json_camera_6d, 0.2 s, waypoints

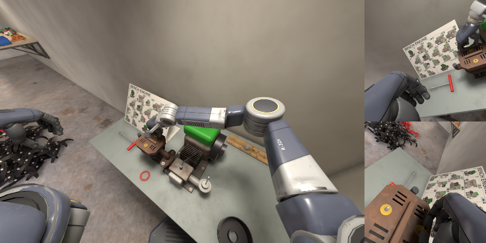R -144 69 660, 1 66 75, -80 -45 40, 2, tips 17 34 107, 18 57 108, 7 44 67, -10 41 60, -21 40 54. L -411 51 376, 0 68 73, -25 71 -66, 35, tips 15 -22 124, 21 -72 126, 4 -72 125, -13 -73 121, -28 -74 110. Base. Head 5 47. Camera 723, 0 -68 -73
{"right": {"position": [-0.144, 0.069, 0.660], "rotation": [-0.601, 0.608, -0.520, -0.799, -0.447, 0.402], "gripper": 0.002, "thumb": [0.017, 0.034, 0.107], "index": [0.018, 0.057, 0.108], "middle": [0.007, 0.044, 0.067], "ring": [-0.010, 0.041, 0.060], "little": [-0.021, 0.040, 0.054]}, "left": {"position": [-0.411, 0.051, 0.376], "rotation": [0.969, 0.178, -0.172, -0.248, 0.710, -0.660], "gripper": 0.035, "thumb": [0.015, -0.022, 0.124], "index": [0.021, -0.072, 0.126], "middle": [0.004, -0.072, 0.125], "ring": [-0.013, -0.073, 0.121], "little": [-0.028, -0.074, 0.110]}, "base": [0.000, 0.000, 0.000], "head": [0.080, 0.821]}

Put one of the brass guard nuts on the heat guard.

{"right": {"position": [-0.143, 0.072, 0.664], "rotation": [-0.601, 0.607, -0.519, -0.799, -0.447, 0.402], "gripper": 0.000, "thumb": [0.018, 0.037, 0.106], "index": [0.019, 0.054, 0.107], "middle": [0.007, 0.044, 0.067], "ring": [-0.010, 0.042, 0.059], "little": [-0.021, 0.040, 0.054]}, "left": {"position": [-0.411, 0.051, 0.376], "rotation": [0.969, 0.179, -0.171, -0.248, 0.710, -0.660], "gripper": 0.035, "thumb": [0.015, -0.021, 0.125], "index": [0.021, -0.072, 0.126], "middle": [0.004, -0.072, 0.125], "ring": [-0.013, -0.073, 0.121], "little": [-0.029, -0.074, 0.109]}, "base": [0.000, 0.000, 0.000], "head": [0.080, 0.821]}
